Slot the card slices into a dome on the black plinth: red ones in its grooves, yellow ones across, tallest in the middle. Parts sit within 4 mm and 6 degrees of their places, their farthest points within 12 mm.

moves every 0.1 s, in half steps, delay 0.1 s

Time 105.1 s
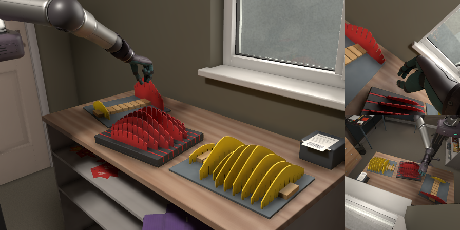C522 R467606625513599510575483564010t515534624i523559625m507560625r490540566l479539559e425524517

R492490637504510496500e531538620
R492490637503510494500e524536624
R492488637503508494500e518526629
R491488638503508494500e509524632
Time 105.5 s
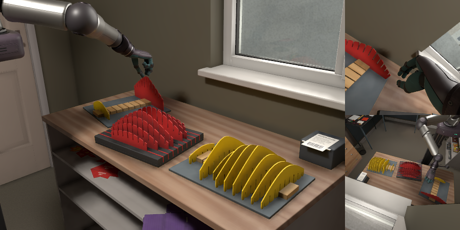C522 R467605649516598512578481560010t515534624i523559625m507560625r490540566l479539559e431531537

R491490638504508496500e502518636
R492496637504508496500e493516641
R492506634504508496500e484516640
R494524616503508494500e474528624
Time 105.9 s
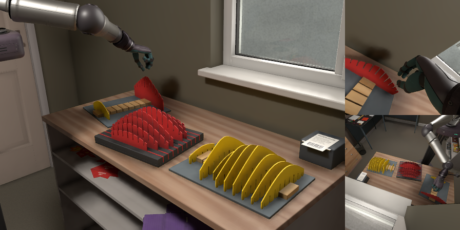C522 R466604672518598512580478556010t515534624i523559625m507560625r490540566l479539559e432534560

R493544592e469536604
R494552555
R498548527501502499500
R500530506
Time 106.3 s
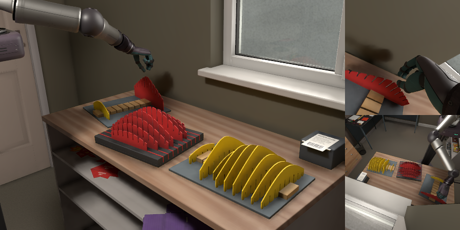C522 R465610687520597512581476553010t515535624i523559625m507560625r490540566l479539559e427539578

hold
R500502497
hold
hold
hold
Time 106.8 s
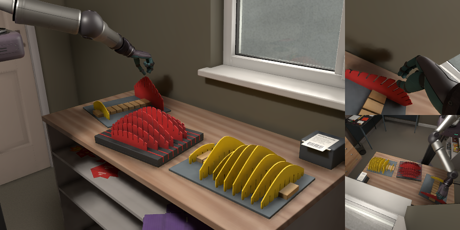C522 R465613688520597513582476553010t515534624i523559625m507560625r490540566l479539559e426541580

hold
R502498496
hold
hold
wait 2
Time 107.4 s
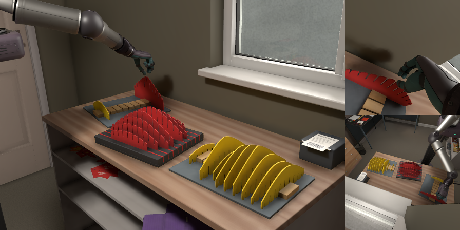C522 R465614688520597513582476553010t515534624i523559625m507560625r490540566l479539559e426541580

R497510497
R494524497
R494534497
R496536498t500505500i500496500m500495500
R499526499
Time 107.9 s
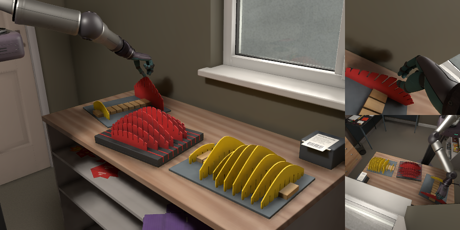C522 R465617687520597513582476553010t515534624i523559625m507560625r490540566l479539559e425542581

Rt500505500i500496500m500495500
Rt500505500i500495500m499495500
R500500497t500500499m499500500
Rt500504499i500499500m500498499
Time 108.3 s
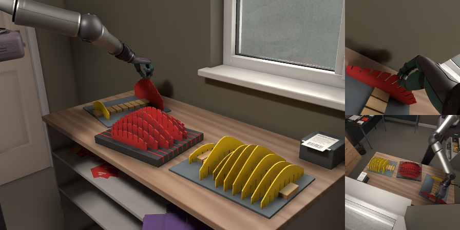C522 R465620688520597513582476553001t515539625i524555626m507555626r490540566l479539559e425544582

Rt501510496i499498498m500496497r500500498l500500499
Rt501515495i499495497m500494497r500500497l501500497
Rt501515495i498494497m499493497
Rr500500497l501501497
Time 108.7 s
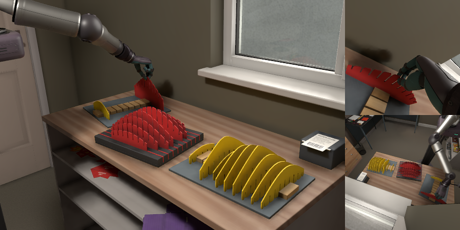C522 R465620688520597513582476553000t515541624i524554625m507554625r490540564l479539558e425544582

Ri498493497r500500497l501500497e504472513
Re508442526
R499498499m500492496r500500497l500500498e506422536
Re502420542
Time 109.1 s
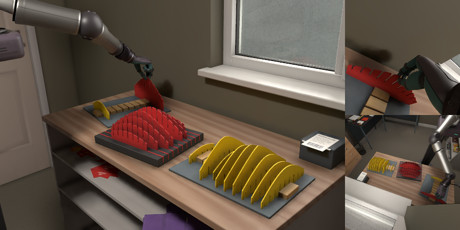C522 R465620688520597513582476553000t515541624i523554625m506554625r490540561l480539555e425540583

Re496426548
Rr500501498l500501498e490430551
Re483428552
Re477434557
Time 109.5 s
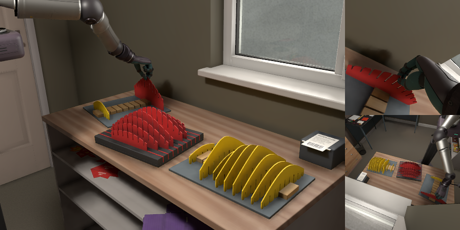C522 R465620688520597513582476553000t515541624i523554625m507554625r491540558l479540553e425527591

R500500497r499501499l500501499e472440560
R500494497e472444554
R500480497
R500456494r500501499l500501500e487442518
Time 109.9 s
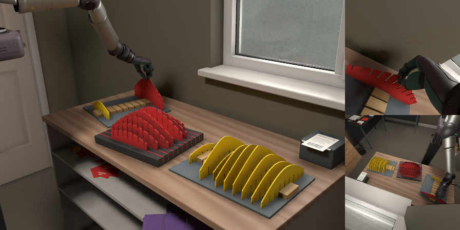C522 R465620688520597513582476553000t515541624i523554625m507554625r490542557l478541551e421516600

R502424484500498500500
R502402465500496500500
R505394435499494501500
R507404405499494501500
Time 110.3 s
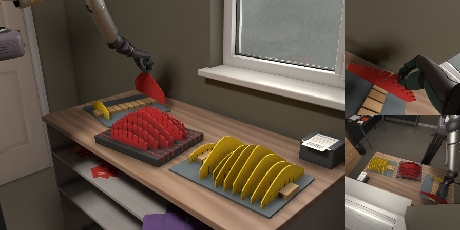C522 R465610686520597513581476553000t515541624i523554625m507554625r490542556l478542551e420504600

R507420386497492503500e521408400
R509436373497490503500
R509450367498488504500i499494498r500501499
R509456364498488504500
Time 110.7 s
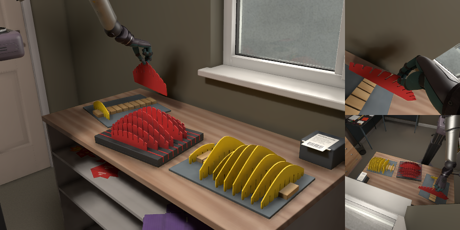C522 R466596669519597513579477557000t515541624i523554625m507554625r490542556l478542551e424487585

R508462363498488504500
R509464362496490504500
R509466362496490504500e491460374
R509468362496490504500e484466372
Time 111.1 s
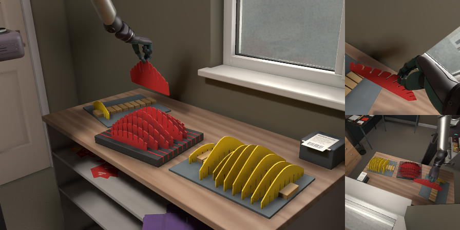C522 R468589646516598513575479562000t515541624i523554625m507554625r490543556l478542551e425478564

R509468362497488503500e478472369
R511466363497488503500
R509466364497488503500
R508468363498490504500
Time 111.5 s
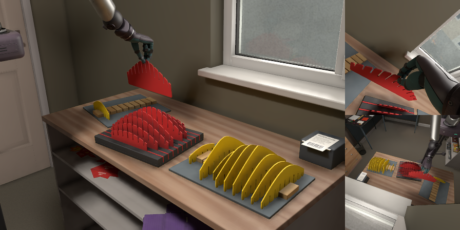C522 R470584623514598512572482567000t515541624i523554625m507554625r490543556l478542551e421472542

R508470363498490504500
R508476360497490503500
R509486362497488503500
R509502367497490503500
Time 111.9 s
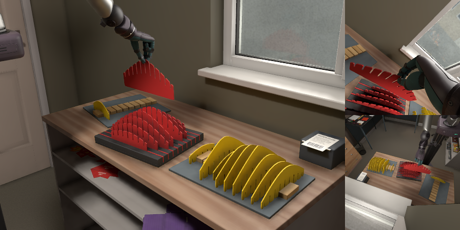C522 R472579600511599511568484572000t515541624i523554625m507554625r490543556l478542551e413469522

R507526386497490503500
R505542412
R500550448499496501500
R499542476
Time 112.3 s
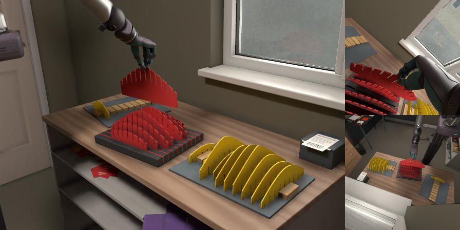C522 R473582580509599510564486576000t515541624i523554625m507554625r490543556l478542551e407474507

R497526494
hold
R497500500500500500500
R497498500
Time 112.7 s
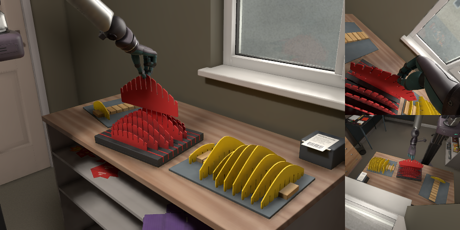C522 R473587577509599510563487576000t515541624i523554625m507554625r490543556l478542551e408480504

hold
hold
hold
hold
R497498503
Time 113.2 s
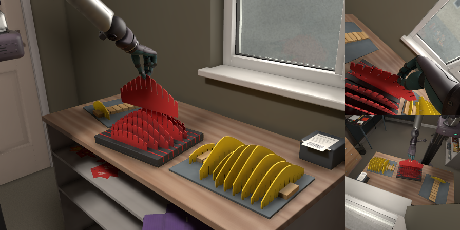C522 R473587577509599510563487576000t515541624i523554625m507554625r490543556l478542551e408480503

hold
hold
R496498501
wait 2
R497508500
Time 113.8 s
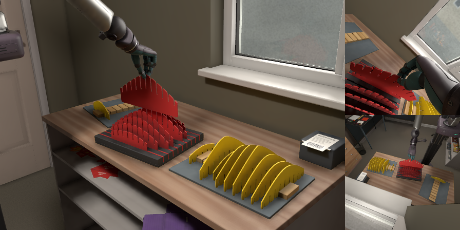C522 R473588577508599510563487576000t515541624i523554625m507554625r490543556l478542551e408480504

R497520500499500501500
R497542500497500503500
R499558499494500503500
R497572500
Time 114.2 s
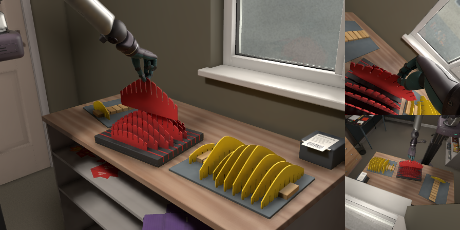C522 R473592577507599509563488577000t515541624i523554625m507554625r490543556l478542551e409482504

R499576499
R497578500499498501500
R496574498
R497560500
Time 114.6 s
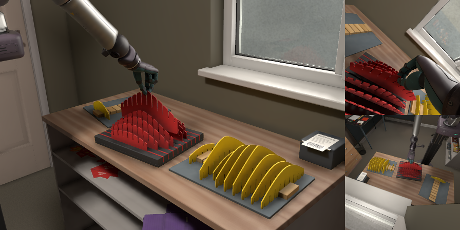C522 R473605577506600508563490577000t515541624i523554625m507554625r490543556l478542551e414491504

R497544500
R496524501
hold
hold
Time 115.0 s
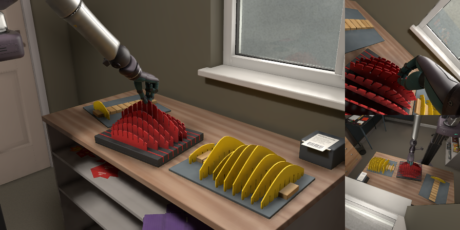C522 R473612577506600507563490577000t515541624i523554625m507554625r490543556l478542551e415499504

hold
R497500500500502500500
hold
R497502500
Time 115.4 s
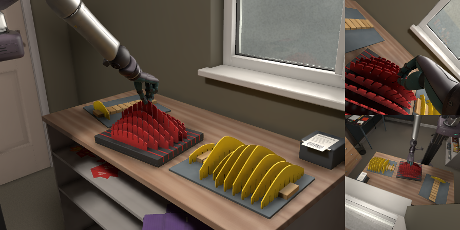C522 R473613577506600507563490577000t515541624i523554625m507554625r490543556l478542551e416500504

R497502500
R497510500
R497516500
R490518504
